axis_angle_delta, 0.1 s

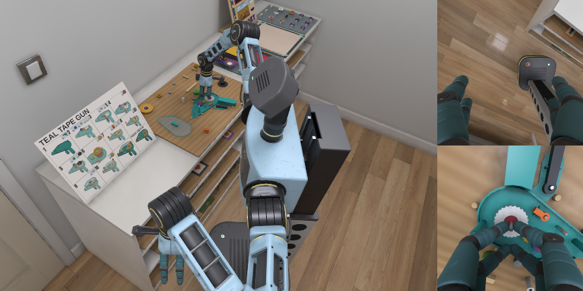R 277 -622 36, 0 0 -100, 8 100 0, 4, tips 18 -9 131, 19 12 132, -19 6 130, -19 -5 130. L 302 330 297, 0 0 -100, 0 -100 0, 112, tips 19 66 131, 19 -66 131, -19 -66 131, -19 66 131. Base. Camera 227 640 1064, -2 -66 -75, -100 -3 6

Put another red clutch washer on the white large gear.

right position: 0.0 0.0 0.0; rotation: 0.11 -0.99 0.02 0.4; gripper: 0.3; thumb: 0.0 -0.3 -0.1; index: 0.0 0.0 -0.1; middle: 0.0 0.5 0.1; ring: 0.0 -0.6 0.1
left position: 0.0 0.0 0.0
base: 0.0 0.0 0.0
